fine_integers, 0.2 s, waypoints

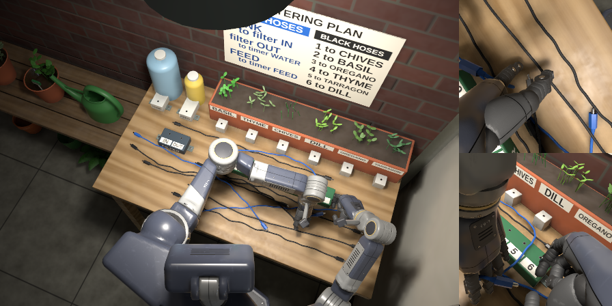R 510 -119 986, -20 27 -94, 79 61 0, 10, tips 17 29 106, 18 64 108, 6 43 74, -10 40 66, -21 39 60. L 438 18 936, -24 66 -71, -25 66 70, 49, tips 68 -87 86, 34 -146 93, 5 -156 99, -23 -145 96, -49 -123 83. Base. Camera -24 -114 2372, 33 27 -91, 61 -79 -2
51035,-11944,98568,-12515,-25332,-2172,985,1746,2890,10637,1763,6435,10780,608,4315,7367,-991,4008,6585,-2149,3887,5962,43846,1838,93594,4973,-27484,-11332,4879,6823,-8725,8627,3437,-14591,9306,522,-15616,9897,-2288,-14548,9585,-4904,-12296,8321,0,0,0

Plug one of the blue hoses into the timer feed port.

50666,-9896,96995,-11999,-25619,-2021,961,1701,2952,10594,1766,6498,10732,608,4331,7420,-993,4014,6621,-2115,3846,5936,43836,1855,93591,4972,-27474,-11345,4903,6829,-8726,8618,3434,-14591,9306,522,-15731,9730,-2276,-14534,9574,-4922,-12374,8185,-10,-17,3
